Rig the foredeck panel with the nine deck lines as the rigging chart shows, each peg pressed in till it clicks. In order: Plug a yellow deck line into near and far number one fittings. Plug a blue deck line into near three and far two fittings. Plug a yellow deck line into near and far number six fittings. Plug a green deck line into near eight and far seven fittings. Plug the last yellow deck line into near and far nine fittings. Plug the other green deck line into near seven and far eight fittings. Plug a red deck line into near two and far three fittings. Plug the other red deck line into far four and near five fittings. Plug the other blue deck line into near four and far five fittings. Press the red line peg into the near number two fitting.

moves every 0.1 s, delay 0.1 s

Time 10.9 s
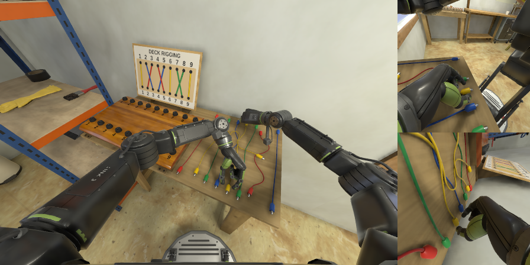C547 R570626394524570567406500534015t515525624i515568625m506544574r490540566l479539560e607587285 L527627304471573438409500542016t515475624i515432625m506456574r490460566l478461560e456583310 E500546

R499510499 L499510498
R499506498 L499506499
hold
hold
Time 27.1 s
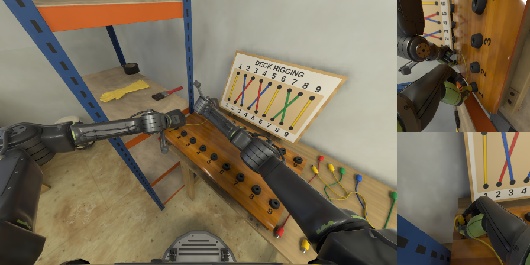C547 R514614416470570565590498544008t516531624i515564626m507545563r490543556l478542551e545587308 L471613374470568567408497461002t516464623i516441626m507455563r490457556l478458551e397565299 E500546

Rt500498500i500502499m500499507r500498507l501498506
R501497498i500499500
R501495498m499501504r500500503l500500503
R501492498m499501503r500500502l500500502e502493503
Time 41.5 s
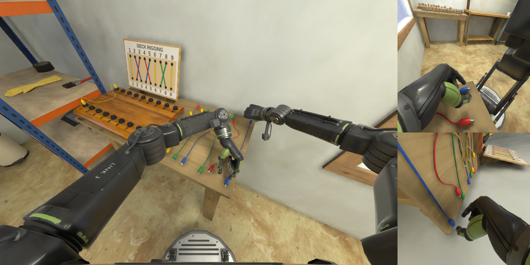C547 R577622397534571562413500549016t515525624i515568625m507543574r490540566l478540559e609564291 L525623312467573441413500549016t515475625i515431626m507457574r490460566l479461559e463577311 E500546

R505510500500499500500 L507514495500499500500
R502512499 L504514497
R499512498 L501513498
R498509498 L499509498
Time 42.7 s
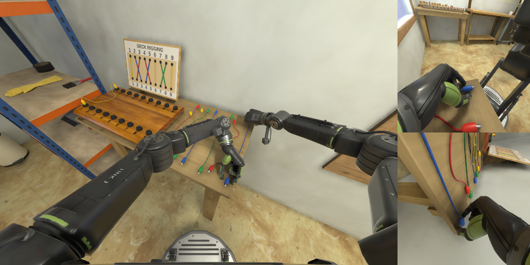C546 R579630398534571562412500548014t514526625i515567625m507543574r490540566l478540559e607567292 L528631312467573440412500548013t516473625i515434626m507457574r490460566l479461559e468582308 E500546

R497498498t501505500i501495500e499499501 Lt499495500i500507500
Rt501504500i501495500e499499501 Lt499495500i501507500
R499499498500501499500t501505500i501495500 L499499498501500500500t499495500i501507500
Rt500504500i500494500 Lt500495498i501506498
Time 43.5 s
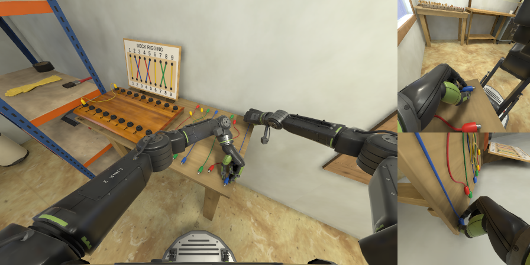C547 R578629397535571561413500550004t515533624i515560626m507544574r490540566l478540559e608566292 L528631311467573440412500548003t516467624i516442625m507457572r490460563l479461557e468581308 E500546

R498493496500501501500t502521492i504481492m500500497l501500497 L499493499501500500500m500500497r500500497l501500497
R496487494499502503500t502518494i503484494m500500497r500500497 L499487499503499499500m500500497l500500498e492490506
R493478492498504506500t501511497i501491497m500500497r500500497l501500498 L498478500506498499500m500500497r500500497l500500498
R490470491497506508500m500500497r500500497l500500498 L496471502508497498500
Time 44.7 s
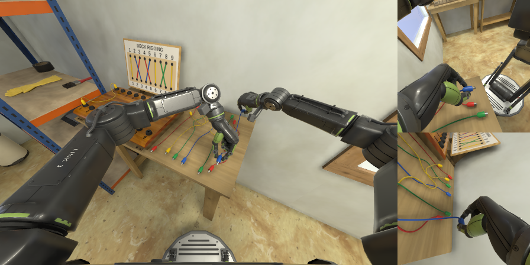C547 R559604393517590541438477575003t515534624i516560625m507545564r490541557l478541551e608561292 L518604322478591465407491537004t516467624i516442626m507455563r490458556l478459551e443562316 E500546

R474479501496510514500 L482477512511497498500
R474482501496510514500r499501499 L481481512512496498500
R474487502495510514500 L480486511513496498500
R474492503495511514500 L479492510514496498500
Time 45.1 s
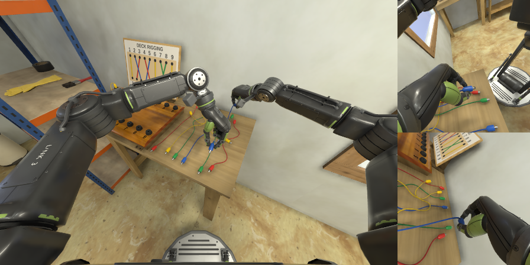C547 R548596394503594534456471585003t515534624i516560625m507545562r490542556l478542551e604559296 L511595328482597481405488529004t516467624i516442626m507454563r490457556l478458550e432555315 E500546

R474496505495511514500 L478497510515495497500e469490492
R474499505496510514500 L477501510516495497500
R474500505496510514500 L477503509516495497500
R474501505495510514500 L477503508516495497500t502488497i501511497
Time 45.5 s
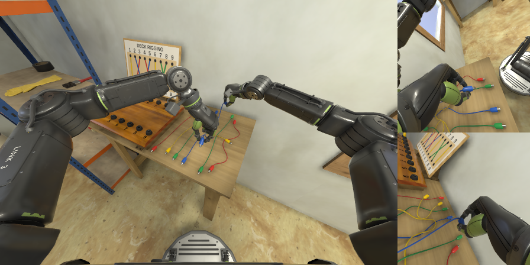C547 R536596396487595528476469592003t515534624i516560625m507545562r490542556l478542551e598561301 L502595334487599502403487520004t516467624i516442626m507454563r490457556l478458550e419551312 E500546

R474501505495511515500 L477503508516495497500
R475501505496511514500 L478503509516495497500
R475502505496510514500e481507509 L478504509516495497500
R475501504496510514500e481507508 L478504509517495497500
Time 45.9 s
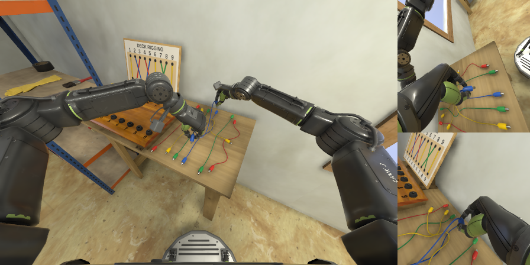C547 R525597399471592525497473596003t515534624i516560625m507545562r490542556l478542551e591565305 L493597339491596525401488509004t516466624i516441626m507455563r490457556l478458550e406551306 E500546

R475501504495511514500e479509508 L478504509517495497500
R475502505495511514500e479509507 L478504509516495497500
R475503505496510515500e478509508 L479505509516495498500
R475504505496510515500 L479506509516495498500
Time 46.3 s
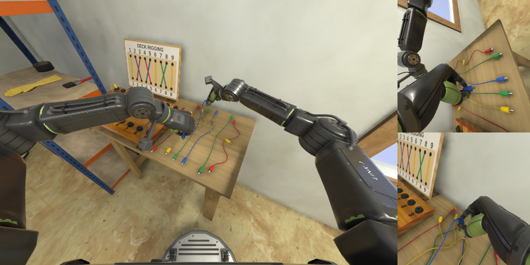C547 R513598402455586525517481597003t515534624i516560625m507545562r490542556l478542551e583568308 L483599344492588547400492499004t517466624i516441626m507455563r490457556l478458550e394554299 E500546

R475507506495510514500 L479508509516495497500
R476509506495510514500 L479511510515496497500
R478511506496510512500 L481512509513496498500
R482510505497508510500 L485511507511497498500
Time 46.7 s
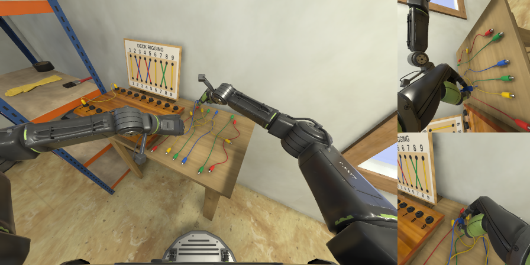C547 R502601405441577527534494594003t515534624i516560625m507545562r490542556l478542551e573573311 L474603350491575565401497490004t517466624i516441626m507455563r490457556l478458550e386560290 E500546

R488508503498506508500 L490507505508498499500
R493504502499504505500 L493504503505499500500
L497501501503499500500
R500499499500500501500
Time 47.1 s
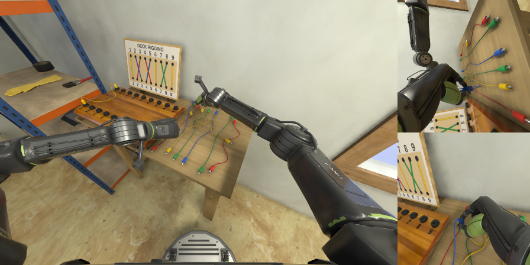C547 R497605407436571529542500591003t515534624i516560625m507545562r490542556l478542551e566577311 L469606352490568572401500487004t517466624i516441626m507455563r490457556l478458550e382565285 E500546

L502499499
hold
hold
hold
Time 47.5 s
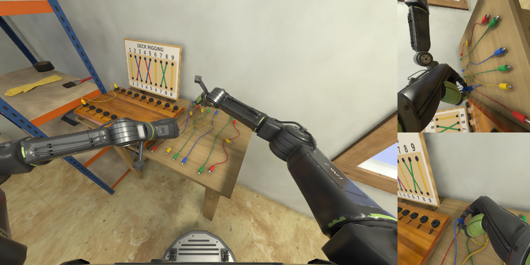C547 R497605407436571529542500591003t515534624i516560625m507545562r490542556l478542551e566577311 L469606352490568573401500487004t517466624i516441626m507455563r490457556l478458550e382565285 E500546

R502499498 L502499499
R503499499 L503499499
hold
Li502513496
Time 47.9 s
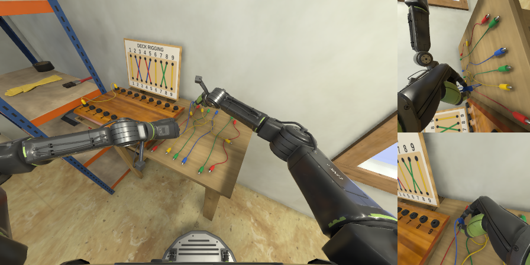C547 R497605407436571529542500591003t515534624i516560625m507545562r490542556l478542551e566577311 L470606353490568573401500487004t517466624i516441626m507455563r490457556l478458550e382565286 E500546

hold
Rt502511497r500501500
B501501500
B504506500
B508513501
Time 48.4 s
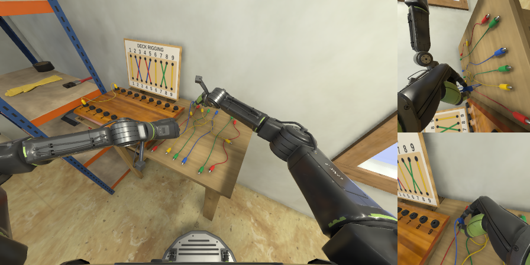C546 R497605407436571529542500591003t516534624i516560625m507545562r490543556l478542551e566577311 L470606353490568573401500487004t517466624i516441626m507455563r490457556l478458550e382565286 E500546

B512521502
B517529503
B521536503
B524541504
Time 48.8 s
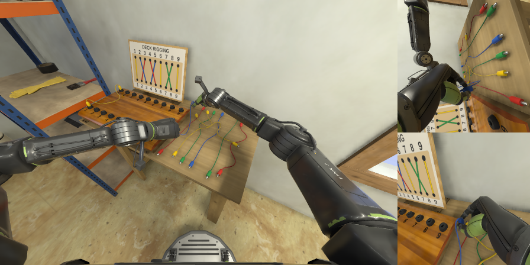C546 R497605408436571529542500591003t516534624i516560625m507545562r490543556l478542551e567577311 L469606353490568573401500487004t517466624i516441626m507455563r490457556l478458550e383565285 E500546

B527546504
B530551505
Rt500511496i501489496 B533555505
B534557505
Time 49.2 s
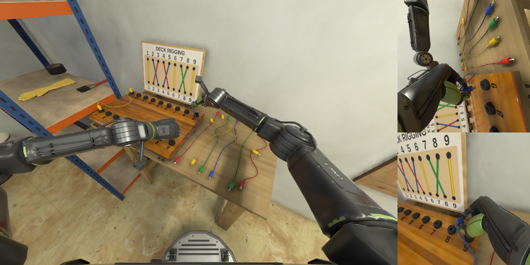C546 R497605408436571529542500591003t516534624i516560625m507545562r490543556l478542551e569577310 L470606353490568573401500487004t517466624i516441626m507455563r490457556l478458550e385565285 E500546

B535559505
Lt500489497 B536561506
B536561506
B535559506
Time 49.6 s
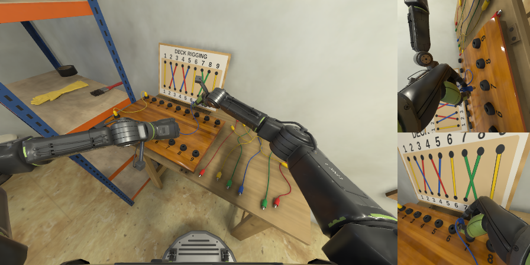C547 R497605407436571529542500591003t515534624i516559625m507545562r490543556l478542551e570577309 L470606353490568573401500487004t516467625i516442626m507455563r490457556l478458550e386565284 E500546

B534557505
B532555505
B530551504
B527547504
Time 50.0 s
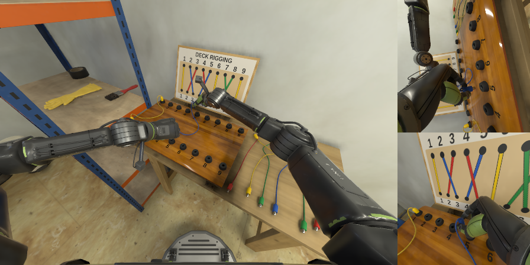C547 R498605407436571529542500591003t515534624i516559625m507545562r490543556l478542551e570577309 L470606352490568573401500487004t516467625i516442626m507455563r490457556l478458550e386565284 E500546

B525541504
B521535504
B517529503
B513522502
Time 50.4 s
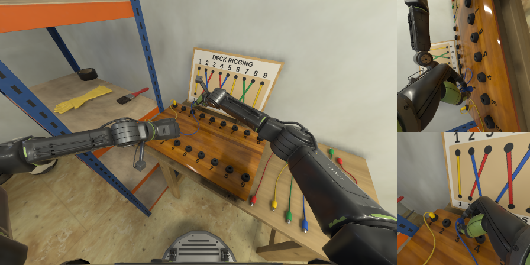C547 R498605407436571529542500591003t515534624i516559625m507545562r490543556l478542551e569577309 L471606352491568573401500487004t516467625i516442626m507455563r490457556l478458550e385565284 E500546

B509514501
B504507500
hold
R502498497
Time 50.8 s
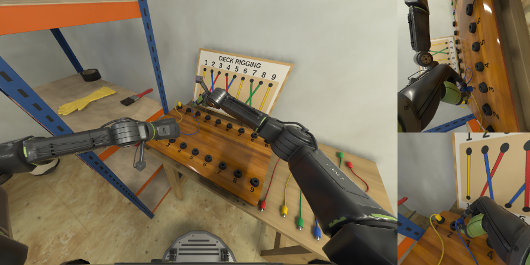C547 R498605407436571529542500591003t515534624i516559625m507545562r490543556l478542551e568577310 L471606352491568573401500487004t516467625i516442626m507455563r490457556l478458550e383565285 E500546

hold
hold
hold
hold
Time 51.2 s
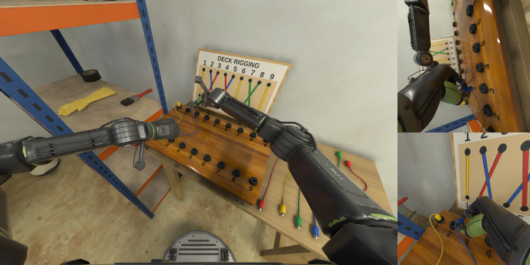C547 R497605407436571529542500591003t515534624i516559625m507545562r490543556l478542551e566577311 L470606353490568573401500487004t516467625i516442626m507455563r490457556l478458550e382565286 E500546

hold
hold
hold
R500500501 L500501500
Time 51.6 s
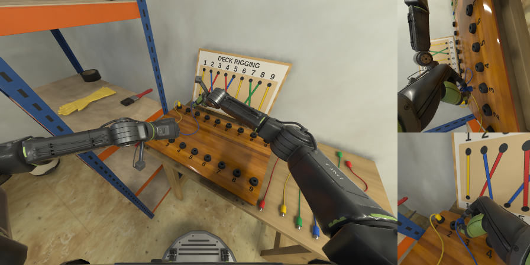C547 R497605407436571529542500591003t515534624i516559625m507545562r490543556l478542551e567577311 L470606353490568573401500487004t516467625i516442626m507455563r490457556l478458550e382565286 E500546

R498502503500500501500 L498503500
R497502503 L497504501
R498502503501500501500 L497503501
R499500501501500501500 L499502500
